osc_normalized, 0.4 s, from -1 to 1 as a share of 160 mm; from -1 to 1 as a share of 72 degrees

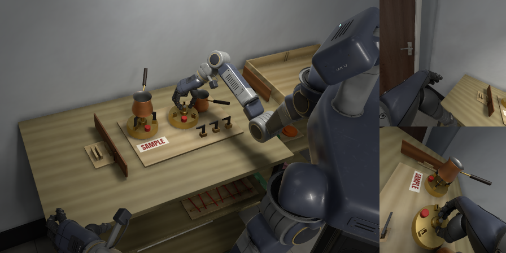R 528 -413 82, -1 -1 -100, 91 42 -1, 23, tips 15 28 124, 23 65 125, 7 66 125, -10 40 65, -21 39 59. L 521 311 268, 31 -72 -62, -95 -24 -20, 96, tips 15 12 123, 21 -106 124, 4 -106 125, -13 -107 122, -28 -104 102. Base. Camera 160 736 1052, 21 -72 -67, -93 -35 8

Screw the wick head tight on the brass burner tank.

[0.005, -0.004, -0.020, 0.000, -0.001, 0.594, 0.72, -0.001, 0.035, 0.002, 0.000, -0.030, 0.000, 0.000, -0.032, 0.000, 0.000, 0.000, 0.007, 0.000, -0.001, 0.006, 0.001, -0.002, 0.000, 0.000, 0.000, 0.000, -1.00, 0.000, 0.000, 0.000, 0.000, 0.000, 0.000, 0.000, 0.000, 0.000, 0.000, 0.000, 0.000, 0.000, 0.000, 0.000, 0.000, 0.000, 0.000]
